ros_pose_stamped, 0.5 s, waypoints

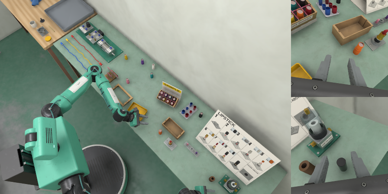R 735 -564 89, 74 -33 -58, -42 -91 -2, 48. L 588 35 102, 72 -29 -63, -38 -93 0, 36. Base. Camera 443 -468 1490, 14 43 -89, 90 -43 -7
right_pose: {position: {x: 0.7354, y: -0.5644, z: 0.0890}, orientation: {x: 0.868, y: -0.196, z: 0.447, w: 0.090}}
right_gripper: {position: 0.0483}
left_pose: {position: {x: 0.5885, y: 0.0346, z: 0.1024}, orientation: {x: 0.887, y: -0.175, z: 0.420, w: 0.082}}
left_gripper: {position: 0.0363}
base: {forward: 0.0000, left: 0.0000, turn_left: 0.000}

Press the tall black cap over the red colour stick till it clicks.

right_pose: {position: {x: 0.7438, y: -0.5678, z: 0.0526}, orientation: {x: 0.868, y: -0.196, z: 0.447, w: 0.090}}
left_pose: {position: {x: 0.5886, y: 0.0346, z: 0.1023}, orientation: {x: 0.886, y: -0.175, z: 0.420, w: 0.083}}
base: {forward: -0.0001, left: 0.0001, turn_left: 0.000}
